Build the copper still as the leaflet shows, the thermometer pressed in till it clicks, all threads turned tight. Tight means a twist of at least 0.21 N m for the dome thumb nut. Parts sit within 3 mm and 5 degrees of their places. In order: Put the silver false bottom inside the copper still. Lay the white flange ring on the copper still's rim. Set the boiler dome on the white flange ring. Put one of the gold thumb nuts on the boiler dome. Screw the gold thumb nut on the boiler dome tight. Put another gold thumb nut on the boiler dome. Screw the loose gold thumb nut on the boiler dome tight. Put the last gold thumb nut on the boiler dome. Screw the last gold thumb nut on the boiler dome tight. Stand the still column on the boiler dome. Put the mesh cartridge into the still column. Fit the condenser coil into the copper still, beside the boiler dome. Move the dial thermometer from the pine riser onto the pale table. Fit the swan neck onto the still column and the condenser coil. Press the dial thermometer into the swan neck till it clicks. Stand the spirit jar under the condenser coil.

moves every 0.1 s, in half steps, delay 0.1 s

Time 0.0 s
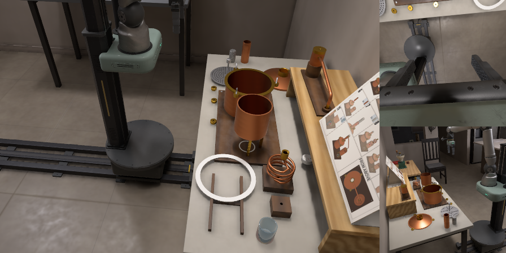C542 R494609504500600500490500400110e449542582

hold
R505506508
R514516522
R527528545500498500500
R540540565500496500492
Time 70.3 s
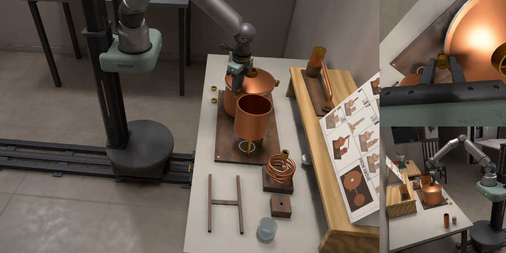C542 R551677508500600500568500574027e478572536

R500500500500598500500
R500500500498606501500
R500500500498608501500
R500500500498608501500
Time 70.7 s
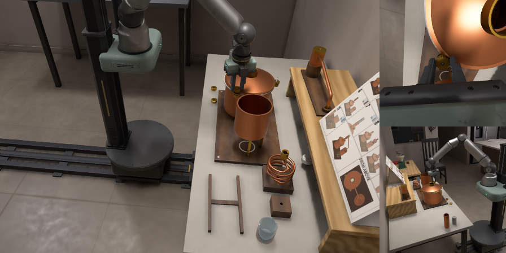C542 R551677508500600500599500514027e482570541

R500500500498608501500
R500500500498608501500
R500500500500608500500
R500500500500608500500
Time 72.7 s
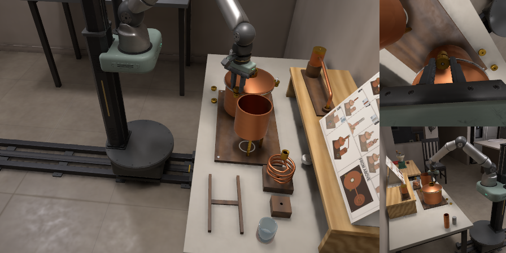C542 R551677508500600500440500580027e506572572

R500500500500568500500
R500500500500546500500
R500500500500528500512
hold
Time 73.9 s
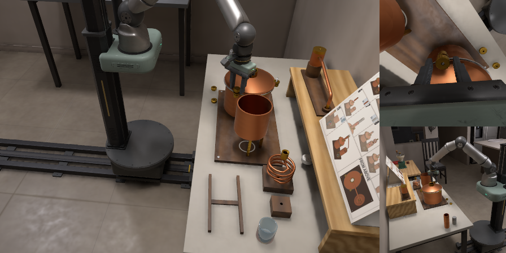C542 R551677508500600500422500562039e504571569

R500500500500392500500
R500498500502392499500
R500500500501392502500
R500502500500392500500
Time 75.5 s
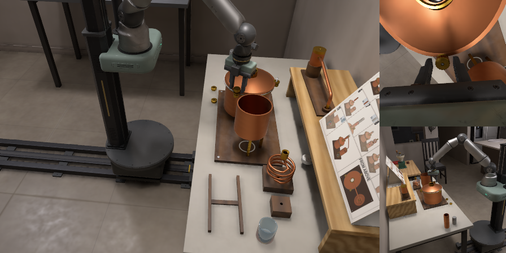C542 R551677508499600500587501451039e486569546

R500500500500434500500
R500500500502454499500
R500500500502472499482
R500500500500488500500
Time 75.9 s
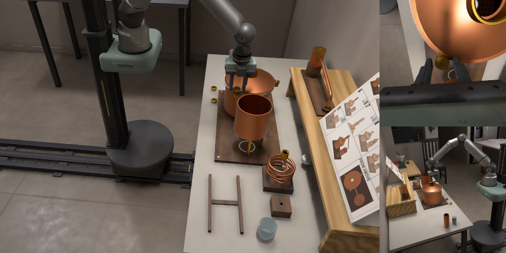C542 R551677508499600500600501503039e483570542

hold
hold
R501500502500526500493
R501500502500554500504
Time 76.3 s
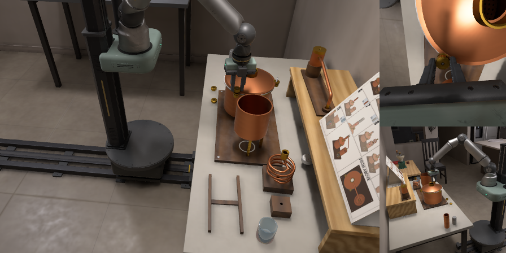C542 R551677508500600500600500508027e482570541

R501500502500580500500
R501500502500598500500
R501500502498606501500
R501500502498608501500
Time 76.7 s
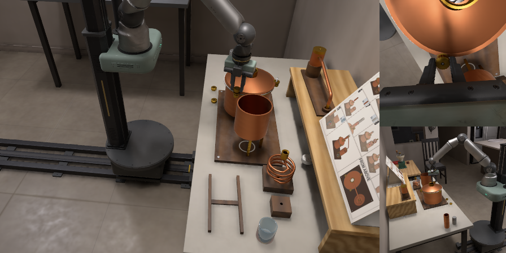C542 R551677508500600500589500454027e485569545

R501500502500610500500
R501500502500608500500
R500500500500608500500
R500500500500608500500
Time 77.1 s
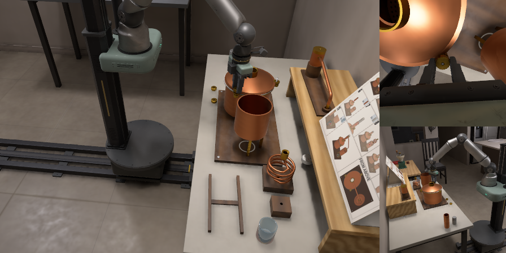C542 R551677508499600500526500403026e490568552

R500500500500608500500
R500500500498608501500
R500500500498608501500
R500500500500608500500
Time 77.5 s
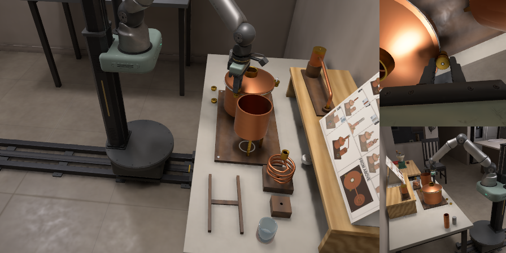C542 R551677508500600500447500415026e495568557

R500500500498608501500
R500500500498608501500
R500500500498608501500
R500500500498608501500
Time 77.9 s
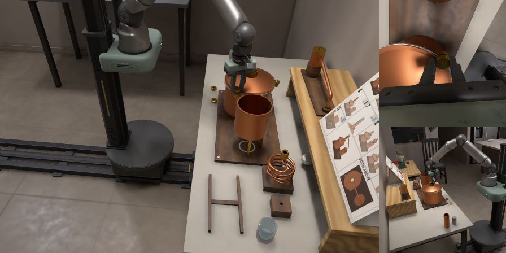C542 R551677508500600500402500481026e499569563

R500500500498608501500
R500500500500608500500
R500500500500608500500
R500500500498604501500
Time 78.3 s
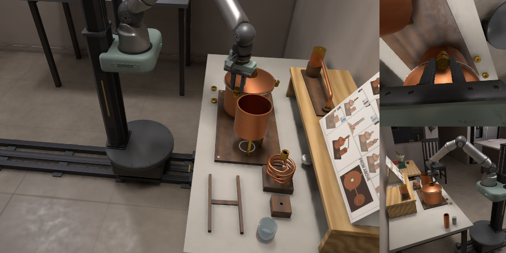C542 R551677508500600500419500559026e504571569

R500500500498588501500
R500500500500568500500
R500500500500546500500
R500500500500528500513
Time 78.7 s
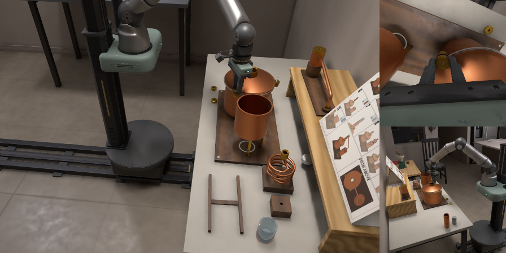C542 R551677508500600500473500596026e508574574

hold
R500500500500496500500
R500500500500476500500
R500500500500454500500
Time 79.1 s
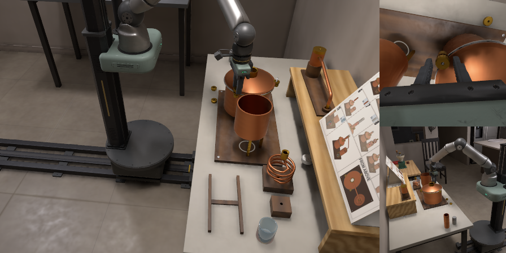C542 R551677508500600500484500599039e509574575

R500500500500426500500
R500500500500402500500
R500500500500394500500
R500500500500392500500
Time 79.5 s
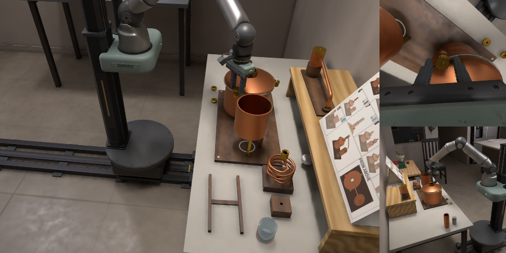C542 R551677509500600500436500577039e505572571

R500500500500392500500
R500500500500392500500
R500500500501392502500
R500500500501392502500
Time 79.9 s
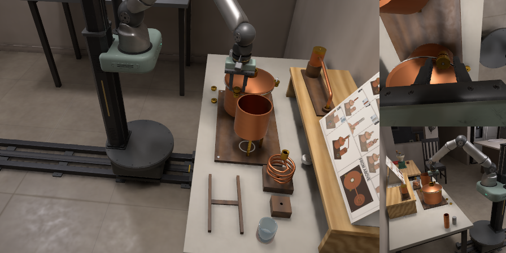C542 R551677509500600500400500506039e500569565

R500500500502392499500
R500500500502392499500
R500500500500390500500
R500500500500390500500
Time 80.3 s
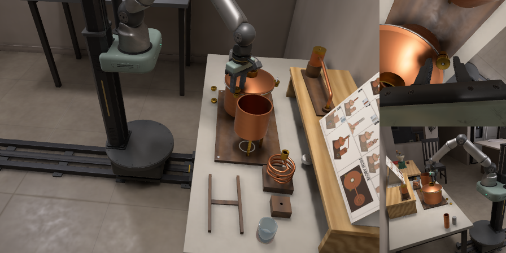C542 R551678509500600500428500431039e496568559

R500500500500392500500
R500500500500392500500
R500500500500392500500
R499500498501392502500
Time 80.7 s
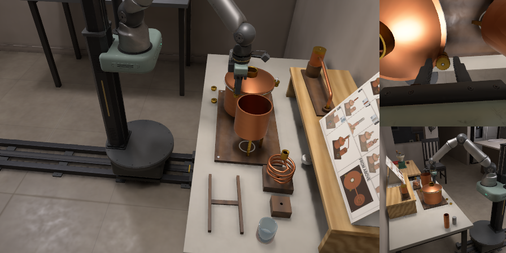C542 R551677509500600500503500400039e491568553

R500500500501392502500
R500500500502392499500
R500500500502392499500
R500500500500396500500
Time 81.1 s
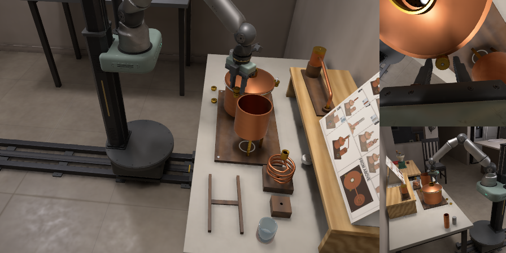C542 R551677509500600500575500434039e487568547

R500500500500412500500
R500500500500432500500
R500500500500456500500
R500500500500472500481
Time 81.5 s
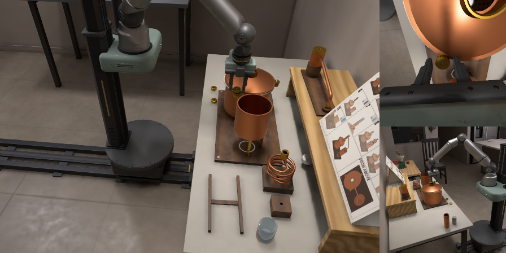C542 R551677508499600500600501495039e483570542

hold
hold
hold
hold
R500500500502502499493
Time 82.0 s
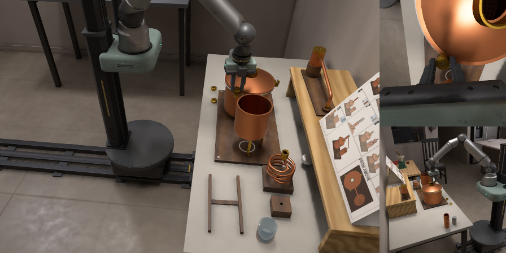C542 R551677508499600500600501508026e483570541

R500500500502502499504
R500500500500500500500
hold
hold
R500500500500526500500
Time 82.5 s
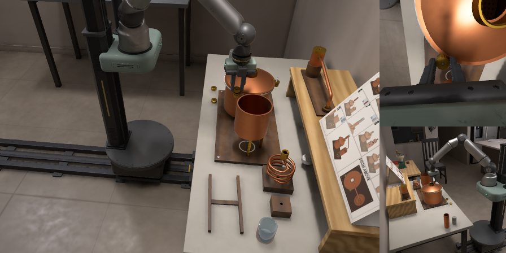C542 R551677508499600500600501507026e483570541

R500500500500554500500
R501500502500578500500
R501500502500598500500
R501500502498606501500
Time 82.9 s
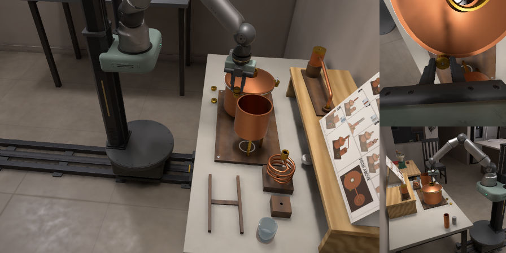C542 R551677508500600501592501462026e484569544

R500500500498608501500
R500500500498608501500
R500500500500608500500
R500500500500608500500
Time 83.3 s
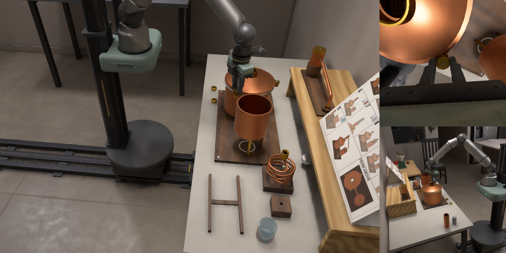C542 R551677508499600500535501406026e489568550

R500500500498608501500
R500500500498608501500
R500500500498608501500
R500500500498608501500
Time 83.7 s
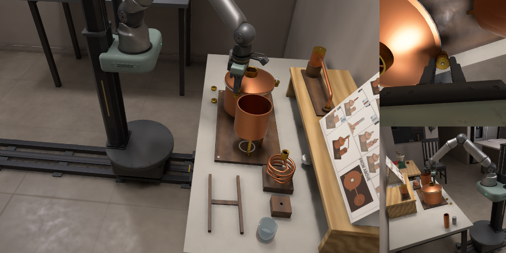C542 R551677508500600501455500411026e493568556

R500500500498608501500
R500500500498608501500
R500500500498608501500
R500500500498608501500
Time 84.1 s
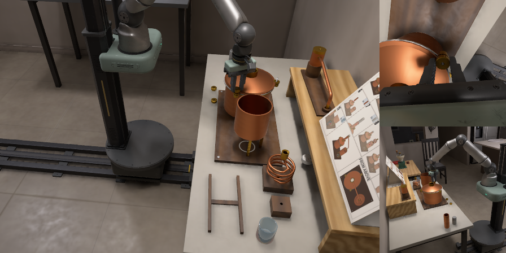C542 R551677508500600500404500472026e498569562

R500500500498608501500
R500500500498608501500
R500500500500608500500
R500500500500608500500
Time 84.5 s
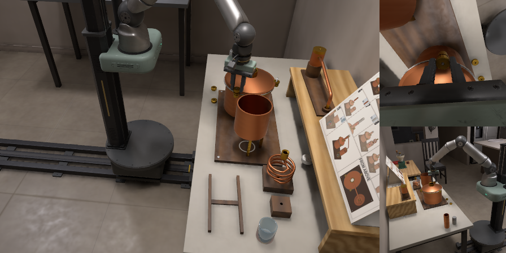C542 R551678508500600500414500551026e503570568

R500500500500604500500e528518532
R500500500500588500500
R500500500498568501500
R500500500499546503500
